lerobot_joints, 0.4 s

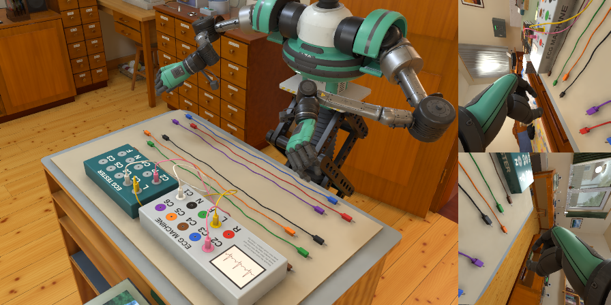R joints 38 68 -44 130 15 -101 33, 438 -366 981, -3 -69 -72, 100 -5 1, 14, tips 15 26 124, 16 67 125, 7 43 74, -10 41 66, -21 39 59. L joints 54 56 -60 126 14 -105 33, 468 291 983, 3 69 -73, -100 4 -1, 14, tips 15 -26 124, 15 -67 125, 7 -44 74, -10 -41 66, -21 -39 59. Torso joints 286. Camera 1235 738 1613, -60 -58 -55, -70 71 2
{"right_j1.pos": 38.4, "right_j2.pos": 67.8, "right_j3.pos": -44.4, "right_j4.pos": 130.4, "right_j5.pos": 14.9, "right_j6.pos": -100.6, "right_j7.pos": 33.0, "right_grip.pos": 14, "right_thumb_x.pos": 14.9, "right_thumb_y.pos": 26.2, "right_thumb_z.pos": 124.3, "right_index_x.pos": 15.5, "right_index_y.pos": 66.7, "right_index_z.pos": 125.5, "right_middle_x.pos": 6.6, "right_middle_y.pos": 43.1, "right_middle_z.pos": 73.9, "right_ring_x.pos": -10.1, "right_ring_y.pos": 40.6, "right_ring_z.pos": 66.2, "right_little_x.pos": -21.1, "right_little_y.pos": 39.4, "right_little_z.pos": 59.3, "left_j1.pos": 54.2, "left_j2.pos": 56.1, "left_j3.pos": -60.0, "left_j4.pos": 126.1, "left_j5.pos": 13.8, "left_j6.pos": -105.0, "left_j7.pos": 33.3, "left_grip.pos": 15, "left_thumb_x.pos": 14.6, "left_thumb_y.pos": -26.1, "left_thumb_z.pos": 124.5, "left_index_x.pos": 15.2, "left_index_y.pos": -66.8, "left_index_z.pos": 125.1, "left_middle_x.pos": 6.7, "left_middle_y.pos": -44.0, "left_middle_z.pos": 73.9, "left_ring_x.pos": -9.6, "left_ring_y.pos": -40.6, "left_ring_z.pos": 65.7, "left_little_x.pos": -21.5, "left_little_y.pos": -38.9, "left_little_z.pos": 59.3, "t1.pos": 285.6}

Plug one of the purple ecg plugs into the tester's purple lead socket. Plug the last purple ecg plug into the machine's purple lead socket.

{"right_j1.pos": 27.1, "right_j2.pos": 70.0, "right_j3.pos": -50.7, "right_j4.pos": 131.4, "right_j5.pos": 4.5, "right_j6.pos": -95.6, "right_j7.pos": 43.5, "right_grip.pos": 14, "right_thumb_x.pos": 15.0, "right_thumb_y.pos": 26.7, "right_thumb_z.pos": 124.3, "right_index_x.pos": 15.4, "right_index_y.pos": 66.9, "right_index_z.pos": 125.5, "right_middle_x.pos": 6.6, "right_middle_y.pos": 43.1, "right_middle_z.pos": 73.9, "right_ring_x.pos": -10.1, "right_ring_y.pos": 40.6, "right_ring_z.pos": 66.2, "right_little_x.pos": -20.7, "right_little_y.pos": 39.4, "right_little_z.pos": 59.3, "left_j1.pos": 43.5, "left_j2.pos": 59.1, "left_j3.pos": -65.9, "left_j4.pos": 128.0, "left_j5.pos": 4.1, "left_j6.pos": -100.5, "left_j7.pos": 42.4, "left_grip.pos": 15, "left_thumb_x.pos": 14.8, "left_thumb_y.pos": -26.6, "left_thumb_z.pos": 123.7, "left_index_x.pos": 15.1, "left_index_y.pos": -67.0, "left_index_z.pos": 125.1, "left_middle_x.pos": 6.6, "left_middle_y.pos": -43.9, "left_middle_z.pos": 73.6, "left_ring_x.pos": -9.6, "left_ring_y.pos": -40.6, "left_ring_z.pos": 65.8, "left_little_x.pos": -21.2, "left_little_y.pos": -38.9, "left_little_z.pos": 59.1, "t1.pos": 285.6}
